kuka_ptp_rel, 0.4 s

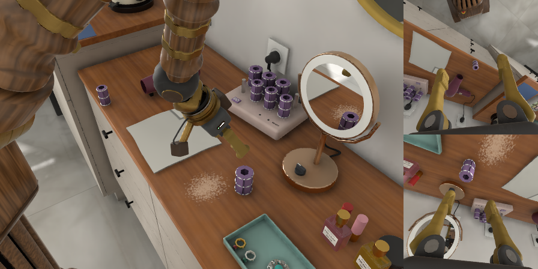R joints 166 45 -33 140 35 38 -49, 305 -488 156, 34 -36 -87, 68 74 -4, 63. L joints 113 4 76 88 112 80 -101, 427 -50 267, 0 0 -100, 0 100 0, 100. Torso joints 432. Camera -177 -562 622, 71 19 -68, 23 -97 -4

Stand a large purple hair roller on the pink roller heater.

R: PTP_REL {A1 -8.84, A2 5.28, A3 2.54, A4 -3.10, A5 -8.77, A6 6.56, A7 9.21}
L: PTP_REL {A1 -0.02, A2 0.05, A3 -0.03, A4 0.10, A5 -0.04, A6 -0.06, A7 0.04}
